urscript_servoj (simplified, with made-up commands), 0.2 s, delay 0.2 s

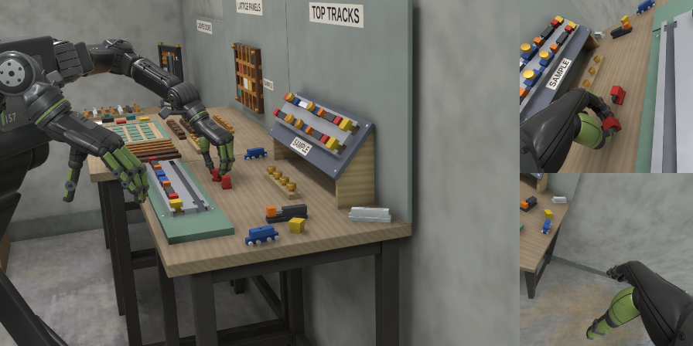R joints 59 65 -39 107 -107 79 -164, 501 -319 205, 0 1 -100, 96 29 0, 96, tips 15 -12 123, 21 106 124, 4 106 125, -13 107 122, -28 104 102. L joints 105 100 -128 122 61 -34 20, 366 395 31, 3 -1 -100, -97 23 -3, 15, tips 15 -31 124, 24 -61 125, 7 -61 125, -10 -41 64, -21 -40 57. Torso joints 434. Base. Camera 1094 -1170 516, -35 89 -28, 94 35 -6
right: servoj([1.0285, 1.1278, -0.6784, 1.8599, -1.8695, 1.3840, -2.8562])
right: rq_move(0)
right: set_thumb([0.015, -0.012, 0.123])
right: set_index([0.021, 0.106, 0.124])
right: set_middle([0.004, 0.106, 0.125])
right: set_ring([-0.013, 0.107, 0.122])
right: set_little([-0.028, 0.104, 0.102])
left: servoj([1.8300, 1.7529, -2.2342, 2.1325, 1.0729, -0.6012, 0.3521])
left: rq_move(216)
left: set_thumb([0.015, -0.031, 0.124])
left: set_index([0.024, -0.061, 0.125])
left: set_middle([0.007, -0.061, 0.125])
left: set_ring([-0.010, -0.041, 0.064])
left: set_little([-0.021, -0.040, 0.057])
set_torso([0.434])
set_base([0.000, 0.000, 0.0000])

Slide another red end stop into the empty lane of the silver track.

left: servoj([1.8288, 1.7740, -2.0988, 2.1328, 1.3417, -0.6925, 0.0549])
left: rq_move(254)
left: set_thumb([0.017, -0.052, 0.117])
left: set_index([0.022, -0.051, 0.122])
left: set_middle([0.006, -0.050, 0.121])
left: set_ring([-0.010, -0.041, 0.060])
left: set_little([-0.021, -0.039, 0.055])
set_base([0.000, 0.000, -0.0002])
